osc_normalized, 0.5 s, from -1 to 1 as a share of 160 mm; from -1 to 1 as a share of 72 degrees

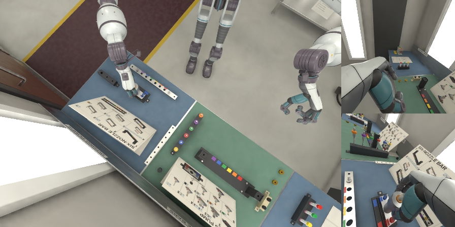R 707 -389 980, -1 2 -100, 94 34 -1, 43, tips 19 24 153, 34 89 154, 9 87 154. L 732 404 1216, 60 -22 -77, -35 -94 0, 25, tips 24 -27 133, 25 -89 136, 9 -55 93. Base. Camera 990 -75 2014, -18 -6 -98, -25 97 -1

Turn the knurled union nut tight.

[0.000, 0.009, -0.007, -0.006, 0.008, -0.639, 0.52, 0.011, 0.008, -0.002, 0.000, 0.000, 0.000, 0.000, 0.000, 0.000, 0.000, 0.000, 0.000, 0.000, 0.000, 0.000, 0.59, 0.000, 0.000, 0.000, 0.000, 0.000, 0.000, 0.000, 0.000, 0.000, 0.000, 0.000, 0.000]
